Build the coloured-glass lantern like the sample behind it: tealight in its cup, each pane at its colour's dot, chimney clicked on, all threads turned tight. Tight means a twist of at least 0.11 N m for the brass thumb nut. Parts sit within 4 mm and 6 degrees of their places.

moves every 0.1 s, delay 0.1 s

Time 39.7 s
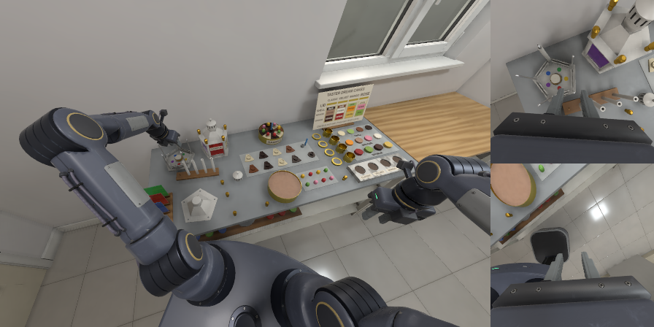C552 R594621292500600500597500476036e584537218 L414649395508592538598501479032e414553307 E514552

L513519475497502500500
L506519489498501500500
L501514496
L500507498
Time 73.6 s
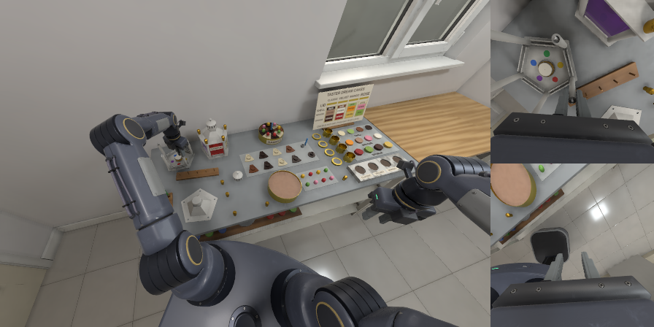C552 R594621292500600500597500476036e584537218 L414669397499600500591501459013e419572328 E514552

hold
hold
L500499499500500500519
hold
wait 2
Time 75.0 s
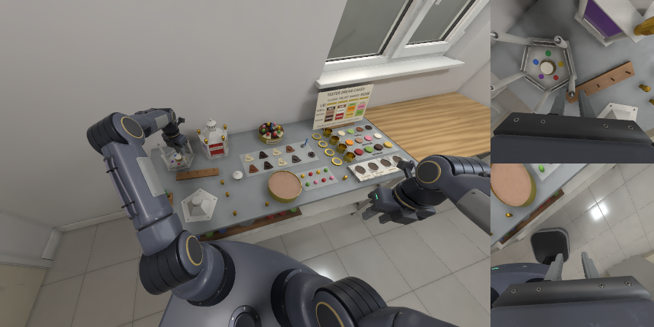C552 R594621292500600500597500476036e584537218 L414662397499600500591501459024e419570327 E514552

L491468467500512500500
L486481450500518499500
L483490439500523499500
L482496435500526500500
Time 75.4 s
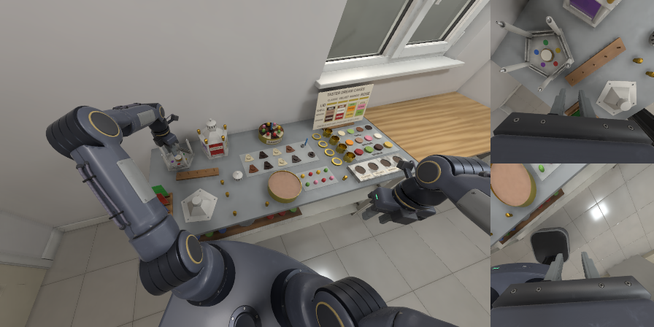C552 R594621292500600500597500476036e584537218 L410651382500600500582500442024e417558315 E514552

L481498433499528500500
L482499435499529500500
L481500434499528499500
L484503439500524499500
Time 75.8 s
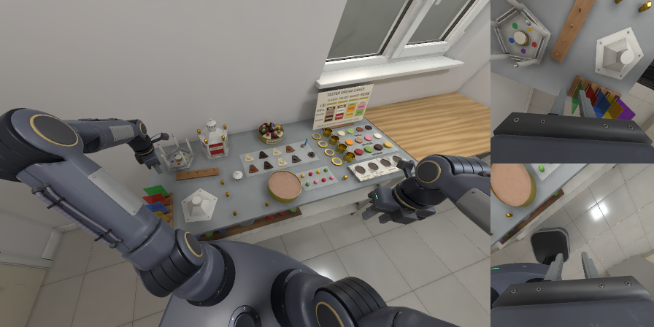C552 R594621292500600500597500476036e584537218 L403651359500600500557500418024e414546296 E514552

L484508442500521500500
L489515460500515500500
L494519476499509500500
L498518491499504500500
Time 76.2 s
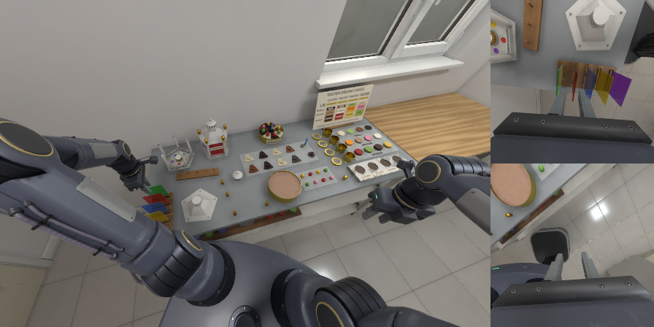C552 R594621292500600500597500476036e584537219 L396655336500600501529500404024e416541284 E514552

L499513497
L500506499
L500502499500500500500
hold
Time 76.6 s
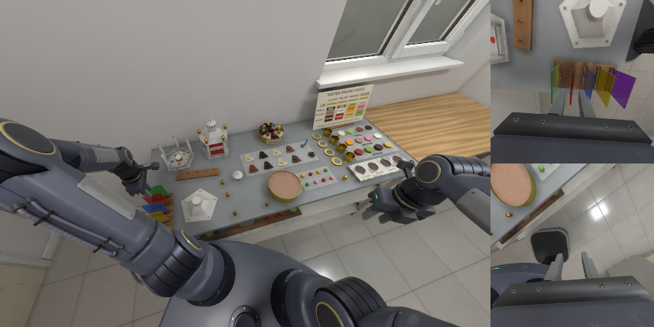C552 R594621292500600500597500476036e584537218 L396660335500600500527500404024e414543286 E514552

L500499499
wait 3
L500505500
L499512500
L499521500
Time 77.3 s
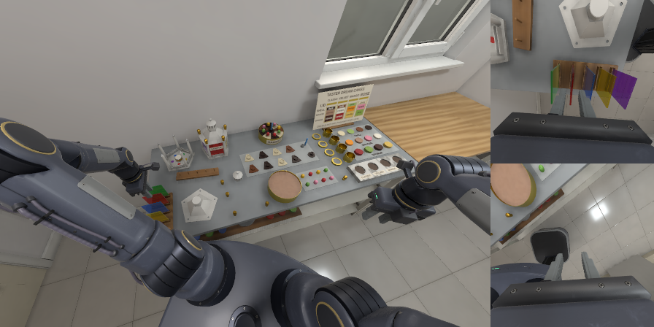C552 R594621292500600500597500476036e584537219 L396661335500600500527500404024e414543286 E514552

L499525499500500500476
L500521499
L500515499
Le494505502
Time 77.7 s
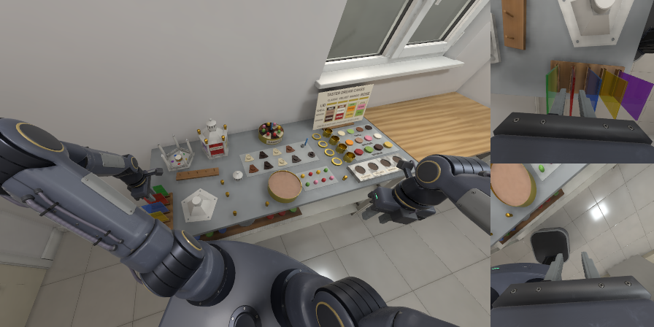C552 R594620292500600500597500476036e584537218 L396670335501600500527499404024e410547291 E514552

L501502499
hold
hold
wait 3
L500492499
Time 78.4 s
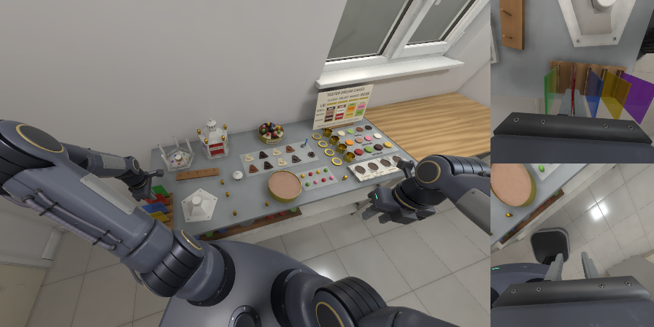C552 R594621292500600500597500476036e584537219 L396671335500600500527500404004e409548292 E514552

L500483499
L500466500
L501452502
L502441509
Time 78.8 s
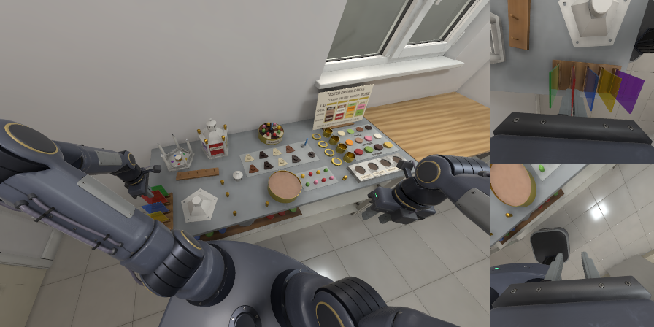C552 R594621292500600500597500476036e584537218 L396662335500600500527500404004e412545288 E514552

L502437517500501500500
L504440531500502500500
L505447543500502500500
L507462555500502500500
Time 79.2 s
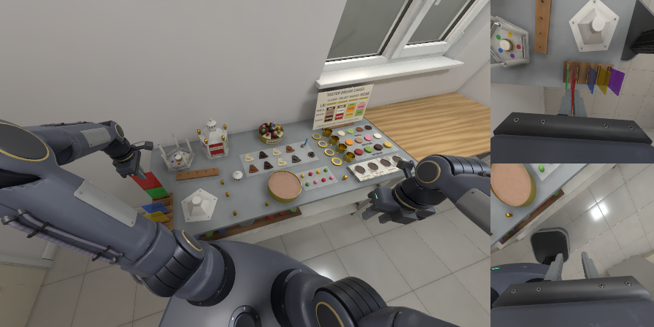C552 R594621292500600500597500476036e584537219 L397637344500600500526500403004e419539281 E514552

L507473564500502500500
L509484569501502500500
L509491568501502500500
L509498566
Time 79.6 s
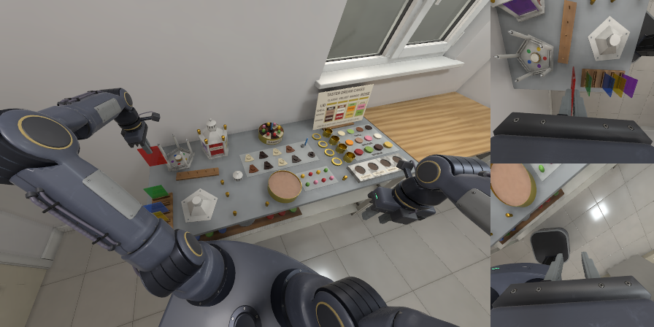C552 R594621292500600500597500476036e584537218 L400627370501600500523499403004e415545294 E514552

L507507559501501501500
L505517541501501501500
L502523522
L500520507
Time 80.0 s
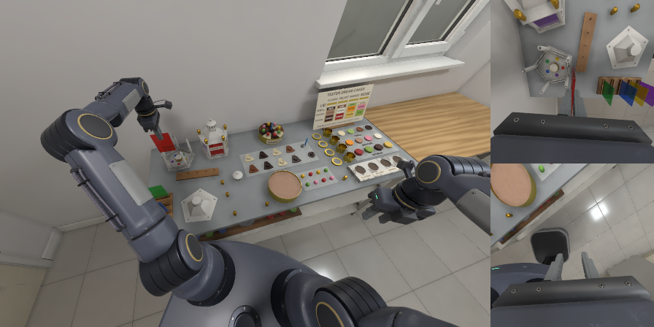C552 R594621292500600500597500476036e584537218 L403632391500600499521499402004e414558313 E514552

L499512501
L499506499
L500502499
hold
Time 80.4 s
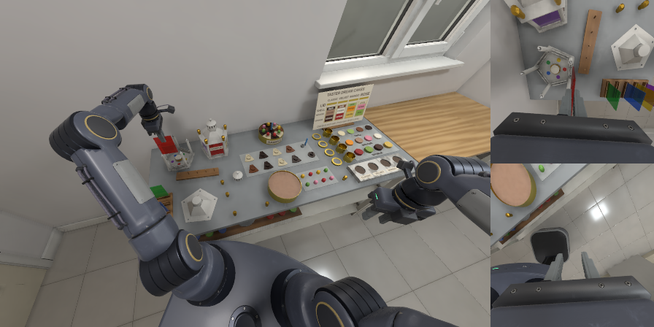C552 R594621292500600500597500476036e584537218 L403637392500600500521500402004e414561316 E514552

hold
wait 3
L500504499e496504500
L500511499
L499522499500500499500
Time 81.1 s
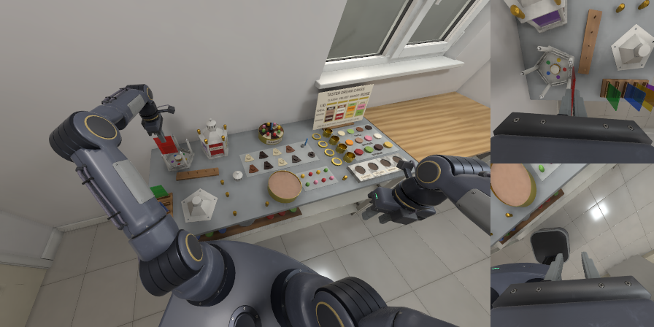C552 R594621292500600500597500476036e584537218 L403638392500600500521500402004e413562316 E514552

L499528500
L499534502
L499536504
L500536504
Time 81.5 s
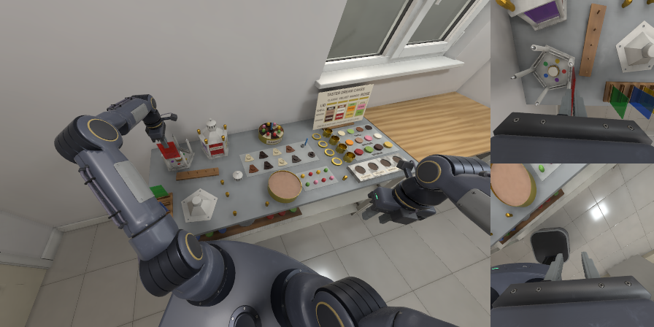C552 R594620292500600500597500476036e584537218 L403649393501600500521500402004e411566319 E514552

L500534503
L500527501
L500516500
L500507499
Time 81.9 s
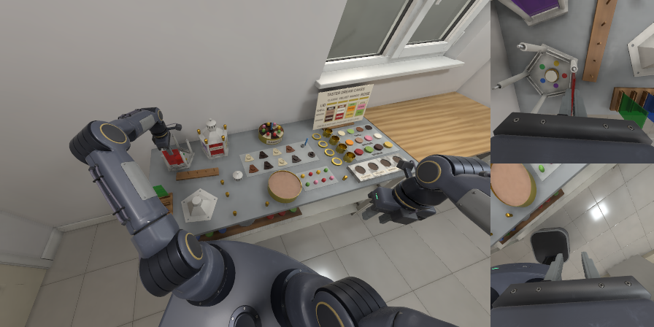C552 R594620292500600500597500476036e584537218 L402663394501600500521500402004e410573323 E514552

hold
hold
hold
L501498499
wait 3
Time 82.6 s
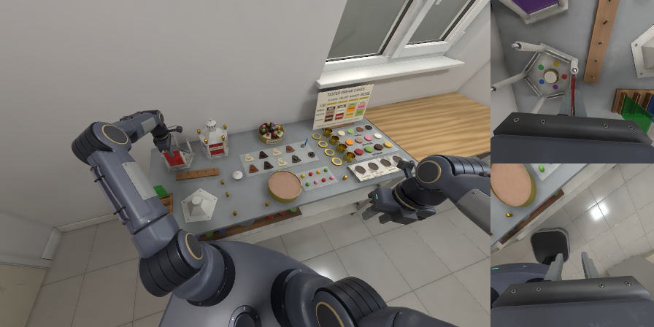C552 R594620292500600500597500476036e584537218 L402665394501600500521500402004e410574323 E514552

L500501499
L500504498
L500508498
L500510498
L501510499
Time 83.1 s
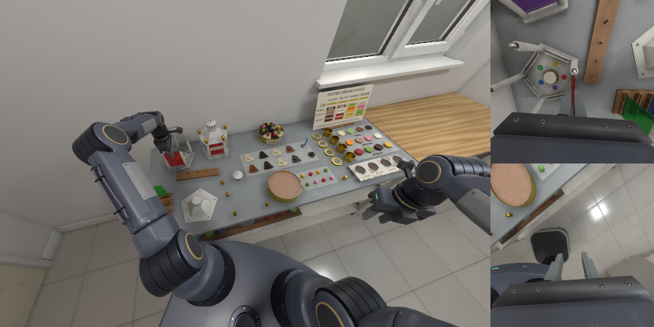C552 R594620292500600500597500476036e584537218 L402667394501600500521500402004e409575324 E514552

L501509499
L500505499
hold
hold
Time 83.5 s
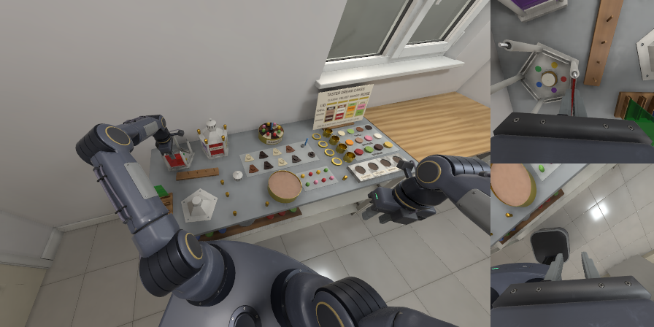C552 R594620292500600500597500476036e584537218 L402671394501600500521500402004e409576325 E514552

hold
L501499499500500500521
hold
hold
hold
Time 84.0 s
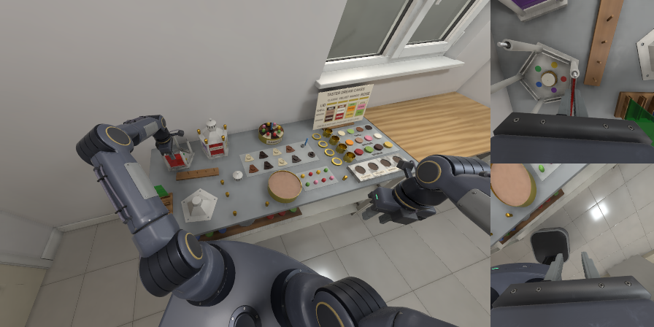C552 R594620292500600500597500476036e584537218 L402671394501600500521500402013e409577325 E514552

hold
hold
L500498499
L500492499
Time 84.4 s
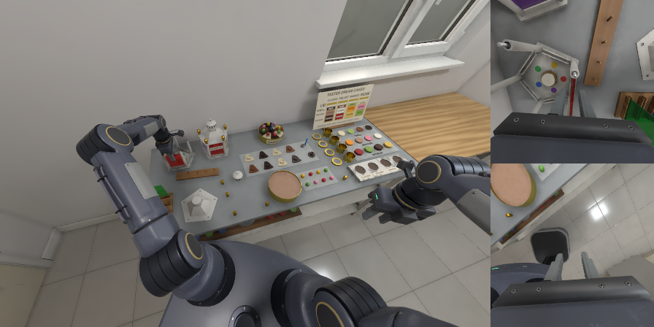C552 R594620292500600500597500476036e584537218 L402671394501600500521500402025e409577325 E514552

L500484499
L501470499
L501459497
L501458484
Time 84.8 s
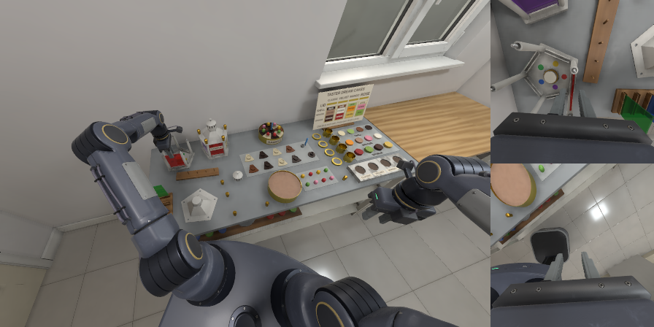C552 R594620292500600500597500476036e584537218 L402663394501600500521500402025e410574323 E514552

L501466469500500499500
L501479451500499497500
L502488439501499497500
L503495431501498497500
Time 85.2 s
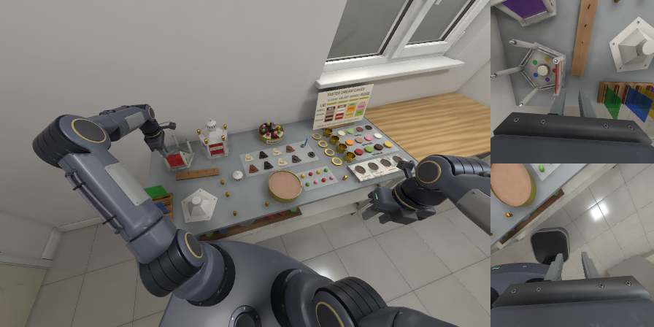C552 R594621292500600500597500476036e584537218 L403651380503600501522500402025e410561312 E514552

L504497430500499496500
L503499431500499495500
L503499433501499495500
L503499432501498496500
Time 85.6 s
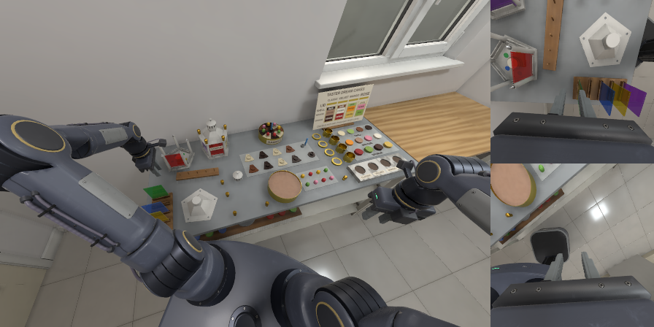C552 R594620292500600500597500476036e584537218 L404650353508600502523500403025e412546292 E514552

L503498430500498496500
L503498431500499496500
L502500433500499496500
L502504436500499497500
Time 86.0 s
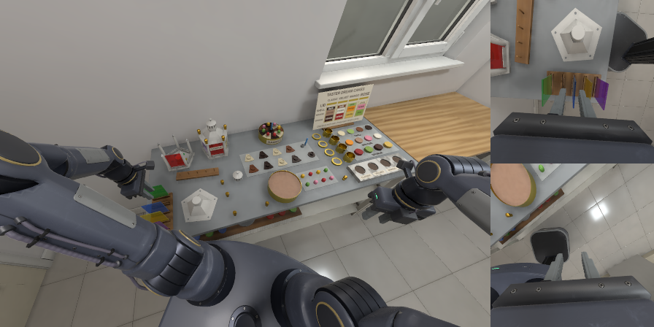C552 R594620292500600500597500476036e584537219 L405650325513599504526500403025e422537276 E514552

L502509442500499497500
L502515457
L500519476500500499500
L500518490
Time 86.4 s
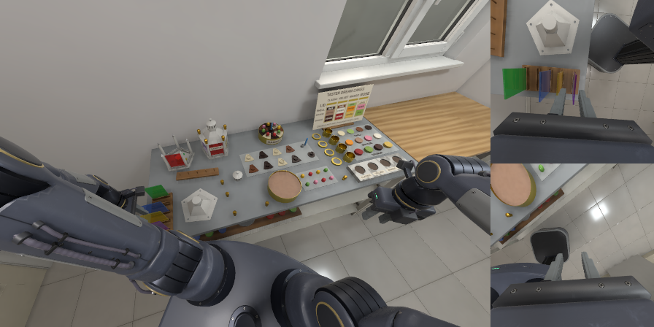C552 R594620292500600500597500476036e584537219 L405653306516599505527500404025e430533271 E514552

L500513497
hold
L500502500
hold
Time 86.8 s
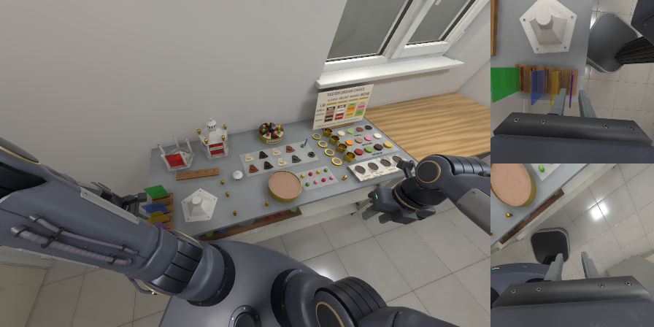C552 R594620292500600500597500476036e584537219 L405659303517598505527500404025e426534273 E514552

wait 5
L500500500
hold
hold
hold
L499506499
L498513500
L498521500500499500500
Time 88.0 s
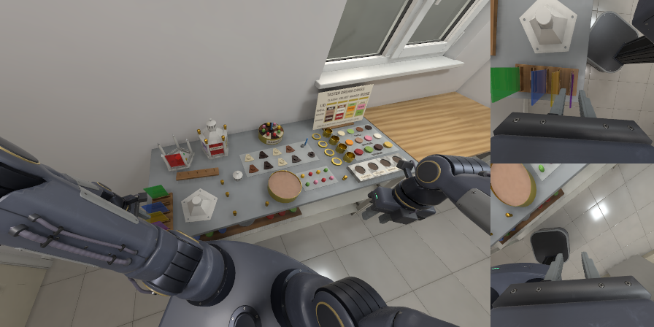C552 R594620292500600500597500476036e584537219 L405660303517599504527500404025e425535274 E514552

L499525500501499500476
L500522500
L500515500e483509504
L500507500e490505500
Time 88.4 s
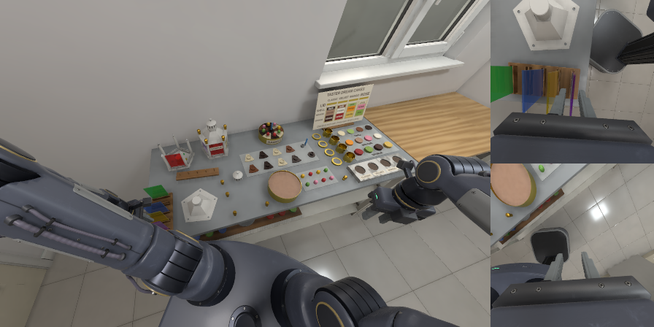C552 R594620292500600500597500476036e584537219 L405668303517598505528500404025e416540278 E514552

L500502499e496502499
hold
hold
hold
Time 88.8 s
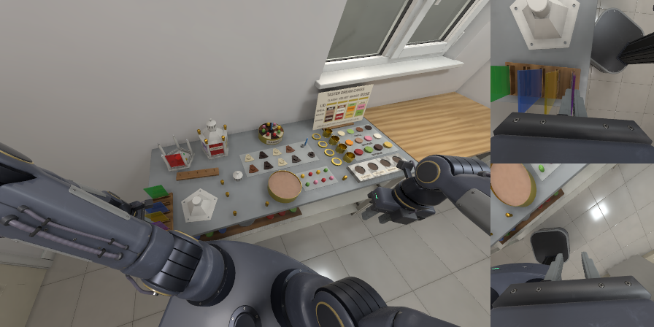C552 R594621292500600500597500476036e584537219 L405671303517598505528500404004e414541278 E514552

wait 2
L500493500500500500500
L500484500
L500470500500498500500
L500457501500494500500
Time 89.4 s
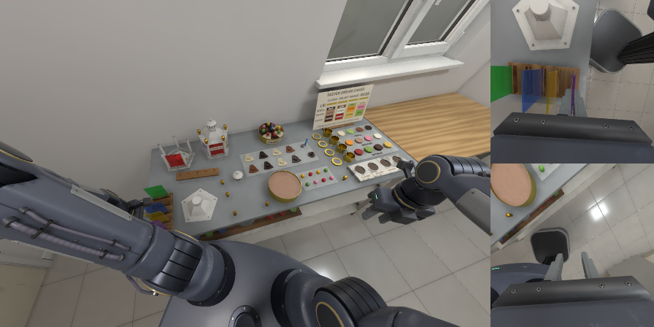C552 R594621292500600500597500476036e584537219 L405667303517598505528500404004e416539277 E514552

L498444505500488500500
L497437510500483500500
L496437519500479500500
L494441528500476500500
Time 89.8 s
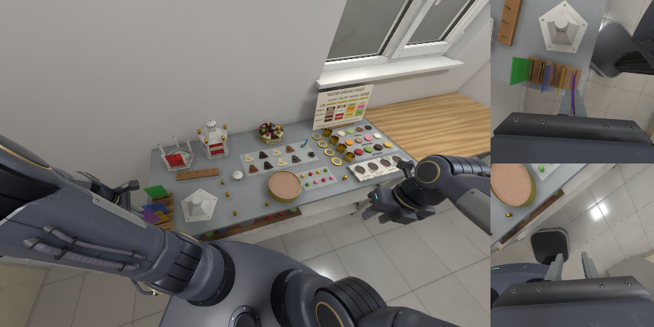C552 R594621292500600500597500476036e584537219 L404644307515599508545500411004e435531269 E514552

L491450539500473499500
L488457549500471499500
L487469557501470500500
L486479562501469500500
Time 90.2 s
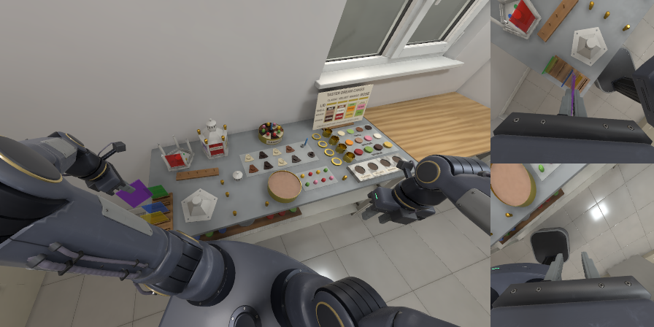C552 R594621292500600500597500476036e584537219 L400625323511599512575500434004e441530266 E514552

L485489565501467500500
L484496565501467500500
L484502565501467500500
L485505565501468500500e453529535
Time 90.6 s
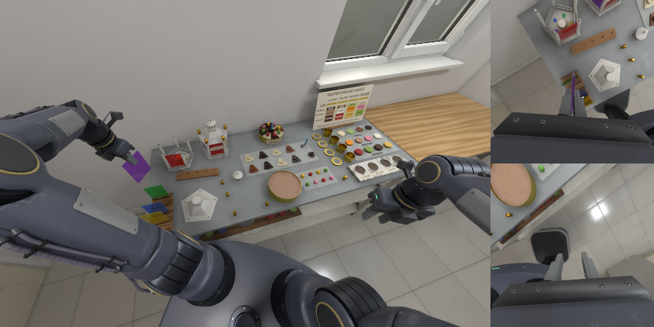C552 R594621292500600500597500476036e584537219 L394621350505599516597500474004e426534273 E514552

L485506565500469501500
L485506564501470501500
L485507566501471501500
L485509565501473500500
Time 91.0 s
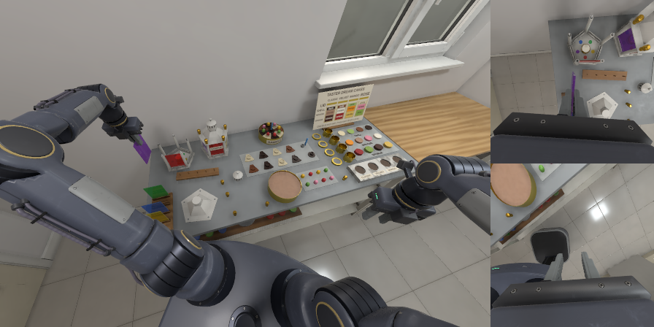C552 R594620292500600500597500476036e584537218 L388623377497599517599500517004e410547290 E514552

L487515558500478500500
L489521548500482501500
L493525532501487501500
L496524515501492501500
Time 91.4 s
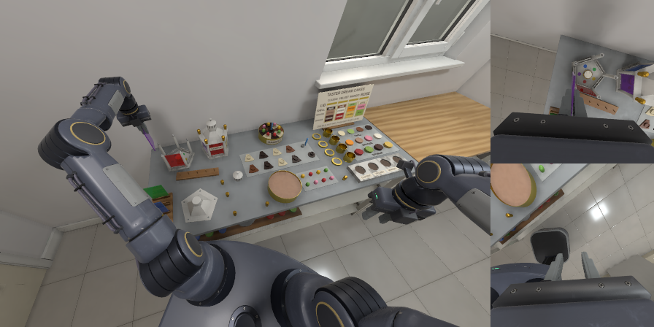C552 R594620292500600500597500476036e584537218 L383630399493599514589500545004e407564313 E514552

L497519504
L499512500
L500506499500500500500
hold
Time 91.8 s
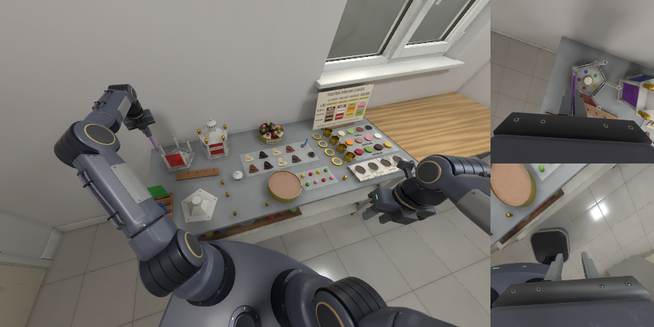C552 R594620292500600500597500476036e584537218 L382637402491599515587500550004e407569318 E514552

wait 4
L501498498
hold
L501498498
hold
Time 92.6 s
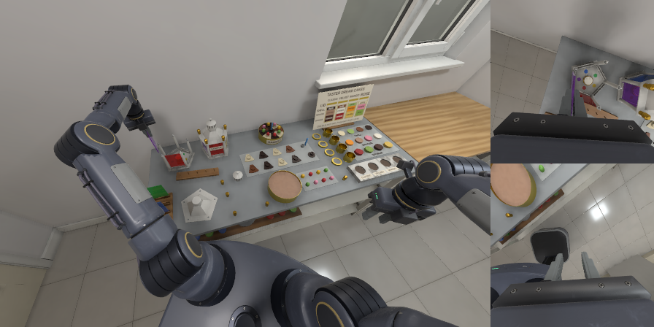C552 R594620292500600500597500476036e584537218 L382637402491599515587500550004e407569318 E514552

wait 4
L500504499
L500510499
L501521498
L502528499500499501500e494509502
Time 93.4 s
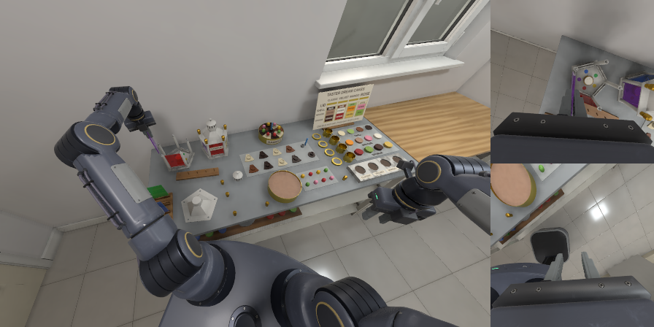C552 R594620292500600500597500476036e584537218 L382639402491599515587500550004e407570318 E514552

L504534500
L505536502
L505536502
L504534501
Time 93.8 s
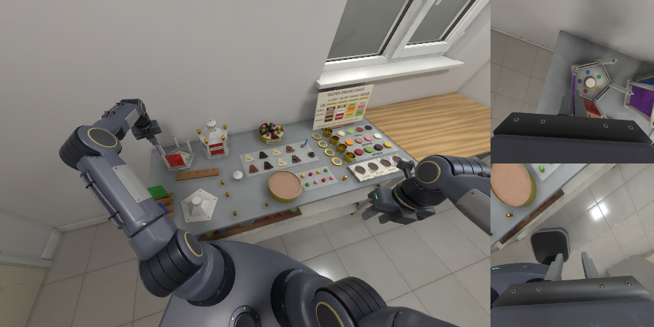C552 R594621292500600500597500476036e584537218 L384653402490599514586501550004e405574320 E514552

L502526500
L501516499
L500507498
hold
